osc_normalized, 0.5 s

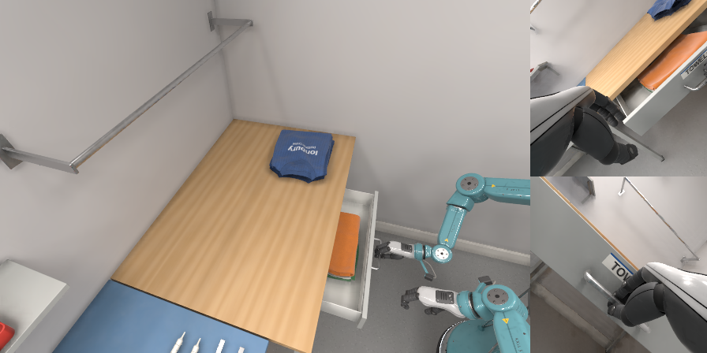R 615 -141 680, 63 0 -78, 78 0 63, 0, tips 16 44 123, 22 50 124, 7 46 123. L 525 117 859, 14 -1 -99, -99 5 -14, 44, tips 15 -17 124, 21 -76 125, 4 -76 125. Base. Camera 794 550 1730, 28 -66 -69, -94 -34 -6

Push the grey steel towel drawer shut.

[0.081, 0.001, 0.000, 0.000, 0.000, 0.000, 1.00, 0.000, 0.000, 0.000, 0.000, 0.000, 0.000, 0.000, 0.000, 0.000, 0.000, 0.000, 0.000, 0.000, 0.000, 0.000, 0.07, 0.000, 0.000, 0.000, 0.000, 0.000, 0.000, 0.000, 0.000, 0.000, 0.000, 0.000, 0.000]
